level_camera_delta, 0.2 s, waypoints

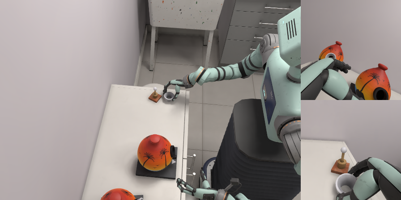R 94 1157 950, -39 84 -38, -69 0 72, 45, tips 13 9 105, 17 68 106, 3 66 106. L 149 1040 460, -41 26 87, 91 11 40, 81, tips 13 10 103, 18 -89 104, 3 -89 105. Base. Camera 1188, 0 78 62, 100 0 0

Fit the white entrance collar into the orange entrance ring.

R500499500500500500499t500499500i500495500m500500499 L500500500500500500500 B500500500
